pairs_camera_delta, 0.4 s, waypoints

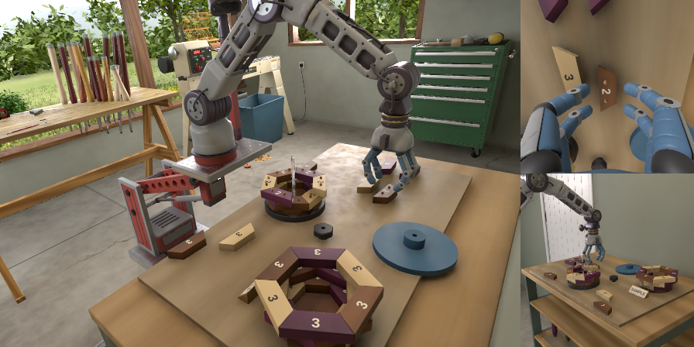R 330 17 841, 7 90 44, 70 27 -66, 47, tips 18 -32 146, 18 32 146, -18 32 146, -18 -31 146. Base. Camera 472, -8 -90 -43

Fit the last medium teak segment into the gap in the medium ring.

position x=+3 y=+12 z=+6 rotation rx=-0.1 ry=+0.4 rz=-0.2 grip=-1 thumb thumb_x=+0 thumb_y=+1 thumb_z=+0 index index_x=+0 index_y=-1 index_z=+0 middle middle_x=+0 middle_y=-2 middle_z=+0 ring ring_x=+0 ring_y=+1 ring_z=+0 | base forward=+0 left=+0 turn_left=+0.0
